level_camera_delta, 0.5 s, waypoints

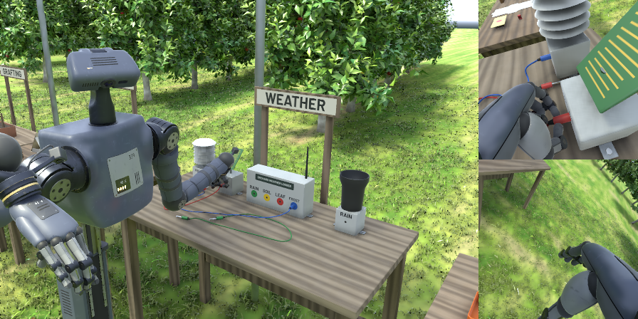R -293 408 611, 0 100 0, 89 0 -46, 96, tips 15 -12 123, 21 106 124, 4 106 125, -13 107 122, -28 104 102. L -78 767 1841, 29 91 30, 83 -9 -55, 4, tips 15 -33 106, 18 -59 108, 7 -45 63, -10 -43 56, -22 -41 51. Base. Camera 807, 0 32 95, 100 0 0

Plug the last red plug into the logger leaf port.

R500500499t500500500 L458470492501503503510t501506500i499492499m500501508r500503507l501503505 B500500500
